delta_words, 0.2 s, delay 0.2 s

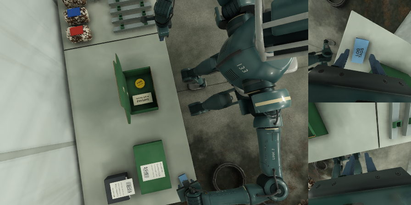R 37 859 484, 0 100 0, -20 0 98, 30. L 169 966 -296, 1 100 0, -92 1 -40, 60. Base. Camera 1822, 0 99 14, 100 0 0

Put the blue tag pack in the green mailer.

R right 0 L down 22 near 1 tipaway 0 close 6 B500500500
